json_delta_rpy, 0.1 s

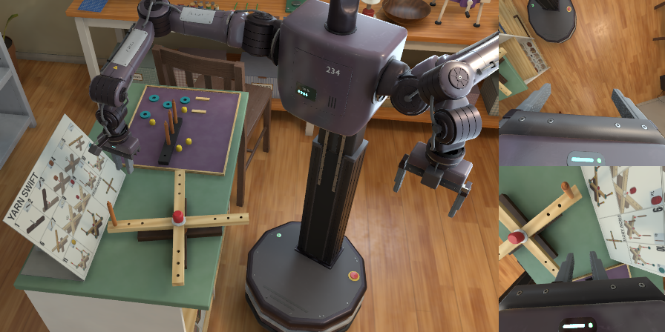R 461 -443 1021, 1 0 -100, 18 -98 0, 28. L 330 359 1292, 0 0 -100, 0 100 0, 110. Base. Camera 1098 418 2084, -58 -38 -72, -56 83 1

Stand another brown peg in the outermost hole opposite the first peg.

{"right": {"position": {"x": -22.6, "y": -7.1, "z": -2.0}, "rotation": {"roll": 0.0, "pitch": 0.1, "yaw": -3.4}}, "left": {"position": {"x": 0.4, "y": -0.1, "z": -0.1}}}
